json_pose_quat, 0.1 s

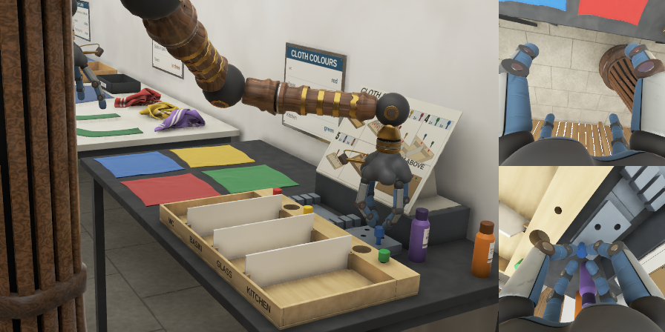R 616 -531 917, 0 1 -100, 83 -55 0, 31, tips 0 -25 179, 25 0 179, 0 25 179, -25 0 179. L 465 426 1109, 0 0 -100, 42 -91 0, 195, tips 0 110 179, 110 0 179, 0 -110 179, -110 0 179. Base. Camera -902 -1104 1521, 81 52 -29, 55 -84 3
{"right": {"position": [0.616, -0.531, 0.917], "rotation": [0.003, -0.881, -0.474, -0.002], "gripper": 0.031, "thumb": [0.000, -0.025, 0.179], "index": [0.025, 0.000, 0.179], "middle": [0.000, 0.025, 0.179], "ring": [-0.025, 0.000, 0.179]}, "left": {"position": [0.465, 0.426, 1.109], "rotation": [0.001, 0.976, 0.216, -0.001], "gripper": 0.195, "thumb": [0.000, 0.110, 0.179], "index": [0.110, 0.000, 0.179], "middle": [0.000, -0.110, 0.179], "ring": [-0.110, 0.000, 0.179]}, "base": [0.000, 0.000, 0.000]}

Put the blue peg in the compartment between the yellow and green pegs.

{"right": {"position": [0.616, -0.531, 0.912]}}
